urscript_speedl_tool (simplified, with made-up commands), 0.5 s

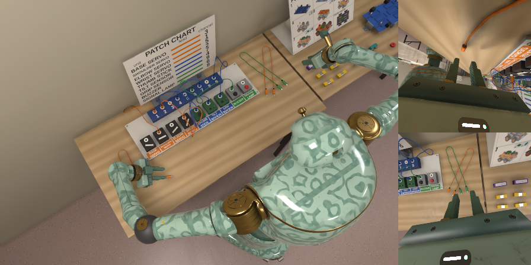R 477 1162 771, -30 87 39, 79 1 61, 26. L -142 1356 326, 74 66 15, -19 0 98, 26. Base. Camera 1412, 1 93 36, 100 -1 0

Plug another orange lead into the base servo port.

right: speedl(in_tool([0.000, 0.000, 0.000, 0.00, 0.00, 0.00]), a=5)
right: rq_move(195)
left: speedl(in_tool([0.040, -0.014, 0.064, 0.05, -0.02, 0.02]), a=5)
left: rq_move(195)
set_base([0.000, 0.000, 0.000])
